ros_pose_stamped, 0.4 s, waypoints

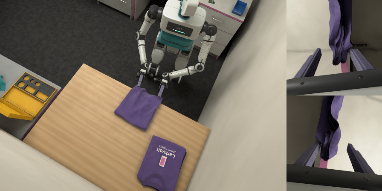R 599 -171 807, 98 7 20, -20 4 98, 77. L 629 19 808, 98 -2 20, 20 -4 -98, 78. Base. Camera 1389 3 2456, -41 -6 -91, -32 95 8
right_pose: {position: {x: 0.5989, y: -0.1713, z: 0.8069}, orientation: {x: 0.418, y: 0.477, z: 0.551, w: 0.543}}
right_gripper: {position: 0.0774}
left_pose: {position: {x: 0.6294, y: 0.0186, z: 0.8085}, orientation: {x: -0.451, y: 0.442, z: -0.564, w: 0.533}}
left_gripper: {position: 0.0779}
base: {forward: 0.0000, left: 0.0000, turn_left: 0.000}

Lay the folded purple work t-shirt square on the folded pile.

right_pose: {position: {x: 0.5891, y: -0.1708, z: 0.8123}, orientation: {x: 0.417, y: 0.476, z: 0.552, w: 0.543}}
right_gripper: {position: 0.0729}
left_pose: {position: {x: 0.6202, y: 0.0193, z: 0.8143}, orientation: {x: -0.451, y: 0.441, z: -0.564, w: 0.533}}
left_gripper: {position: 0.0719}
base: {forward: 0.0002, left: 0.0000, turn_left: 0.000}
